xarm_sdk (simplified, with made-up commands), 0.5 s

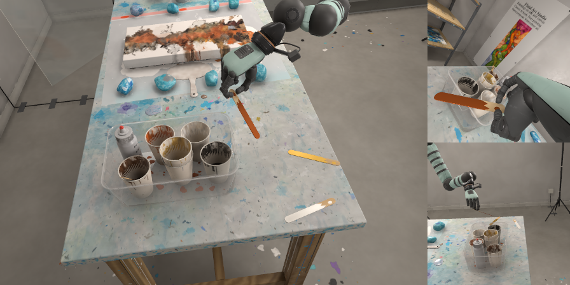R 585 14 1078, 21 -15 -97, 92 -29 25, 5, tips 15 31 108, 22 58 110, 5 45 63, -12 43 56, -28 40 51. Base. Camera 1082 447 1637, -46 -48 -75, -67 74 -6
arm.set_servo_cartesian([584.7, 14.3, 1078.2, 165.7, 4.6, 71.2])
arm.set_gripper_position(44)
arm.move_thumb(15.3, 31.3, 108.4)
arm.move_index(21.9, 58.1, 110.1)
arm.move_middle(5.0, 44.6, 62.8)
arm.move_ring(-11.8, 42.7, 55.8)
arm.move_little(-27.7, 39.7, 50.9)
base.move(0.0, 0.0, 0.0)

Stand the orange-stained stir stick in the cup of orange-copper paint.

arm.set_servo_cartesian([651.8, -38.6, 1127.3, 162.7, 20.9, 83.7])
arm.set_gripper_position(0)
arm.move_thumb(17.2, 42.2, 104.2)
arm.move_index(20.9, 48.6, 104.8)
arm.move_middle(5.0, 44.6, 62.7)
arm.move_ring(-11.7, 42.7, 55.7)
arm.move_little(-27.7, 39.8, 50.8)
